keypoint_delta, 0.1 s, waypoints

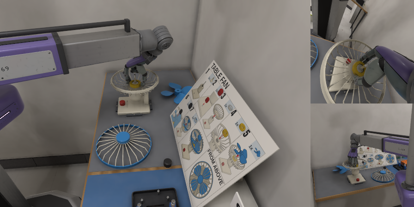R -82 462 754, 1 100 1, -93 1 37, 50, tips 15 15 122, 24 80 123, 7 80 123, -9 31 78, -18 32 70. Camera 596, 1 61 79, 100 -1 0

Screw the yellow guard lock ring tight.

R502499500503501500492500497t500500500i501500500m500500500r500500499l500500500
